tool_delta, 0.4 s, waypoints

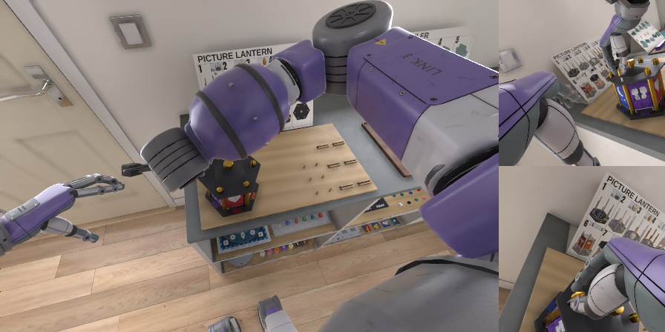R -119 410 282, -3 100 6, 3 -5 100, 6, tips 15 36 124, 23 57 125, 6 57 126, -10 43 56. L -311 407 168, 38 88 27, -34 40 -85, 96, tips 15 12 123, 21 -106 124, 4 -106 125, -13 -107 122. Base. Head -21 55. Camera 1400, 0 82 58, 100 0 0

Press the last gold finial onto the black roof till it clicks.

R500500504500499500494t500511497i499494498m500494498r500499501 L500500500 B500500500
